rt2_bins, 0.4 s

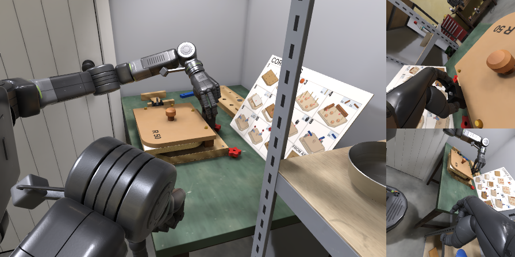R 362 -247 144, 0 0 -100, 34 94 0, 35, tips 15 12 124, 15 81 125, 6 43 75, -10 40 67, -21 39 59. L 641 255 103, 25 -22 -94, -1 97 -23, 36, tips 15 -20 124, 24 -70 125, 6 -71 125, -10 -43 56, -21 -38 54. Base. Camera 342 -542 492, 26 84 -47, 96 -29 1

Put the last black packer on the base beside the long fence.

0 128 128 128 128 128 128 163 128 128 128 128 128 128 128 128 128 128 128 128 128 128 128 128 128 120 128 128 128 199 128 128 128 128 128 128 128 128 128 128 128 128 128 128 128 128 128 128
